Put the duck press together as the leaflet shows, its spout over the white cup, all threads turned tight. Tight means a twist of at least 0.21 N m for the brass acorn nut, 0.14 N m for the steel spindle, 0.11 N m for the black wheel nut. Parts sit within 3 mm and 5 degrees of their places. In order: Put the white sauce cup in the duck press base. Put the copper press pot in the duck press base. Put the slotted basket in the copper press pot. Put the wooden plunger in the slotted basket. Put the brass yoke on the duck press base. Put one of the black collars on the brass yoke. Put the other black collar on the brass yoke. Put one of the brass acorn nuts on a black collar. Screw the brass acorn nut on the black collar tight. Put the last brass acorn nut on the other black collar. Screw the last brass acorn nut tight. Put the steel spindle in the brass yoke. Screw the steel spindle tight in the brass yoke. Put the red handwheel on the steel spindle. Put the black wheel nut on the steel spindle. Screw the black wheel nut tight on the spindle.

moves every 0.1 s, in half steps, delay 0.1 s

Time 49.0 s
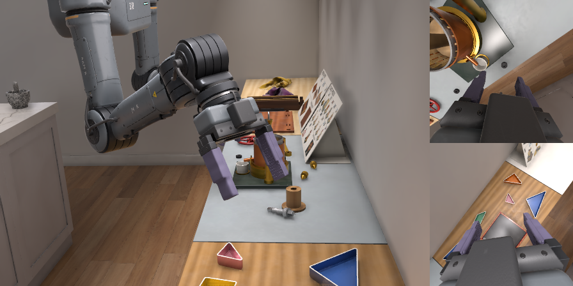C518 R515576419535584458423500436094e443573501 L507651704500600500417500444066e443575647

hold
hold
hold
B500502500
B502508500
B505515500
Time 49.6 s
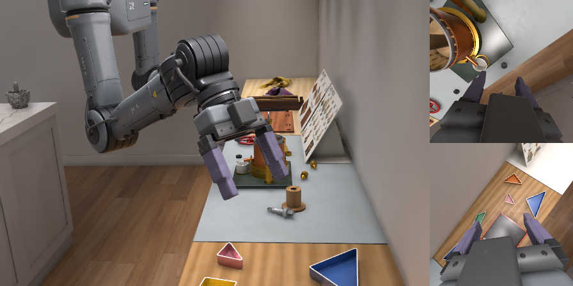C518 R515576419535584458423500436094e443573502 L507651705500600500417500444066e443575649

B507523500
B510531500
B512538500
B514544500
B515550500
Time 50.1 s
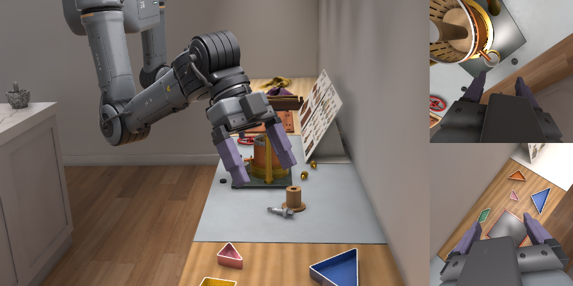C518 R522576435535584458423500436094e451573519 L514651720500600500417500444066e451575666

B517555500
B518559500
B519562500
B520564500
B521565500
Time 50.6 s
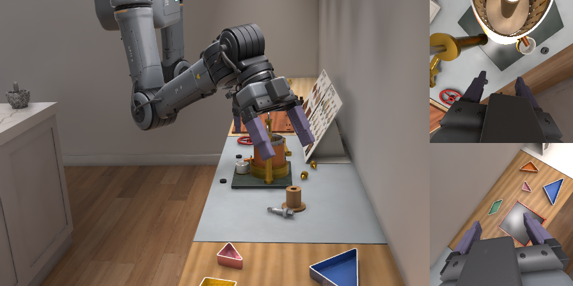C518 R535576465535584458423500436094e465573551 L527651751500600500417500444066e465575698

B521566500
B520566500
B520564500
B519561500
B518558500
